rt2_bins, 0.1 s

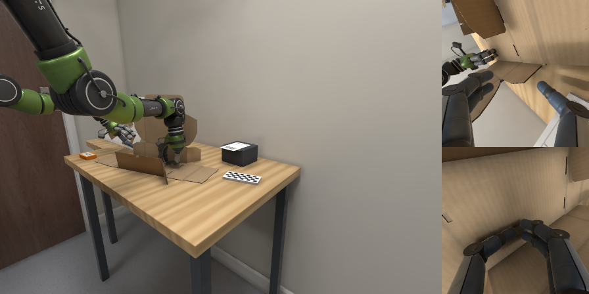R 585 -149 17, 11 50 -86, 17 84 52, 6, tips 0 -7 141, 12 16 147, -12 16 147. L 633 86 72, 6 -85 -52, 50 48 -72, 73, tips 0 45 145, 12 -44 146, -12 -44 146. Base. Camera -103 -700 325, 88 39 -28, 40 -92 0

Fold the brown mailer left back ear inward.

0 128 128 128 128 128 128 156 128 128 128 128 128 128 128 128 128 114 109 123 122 137 137 108 128 128 128 128 128 128 128 128 128 128 128 128
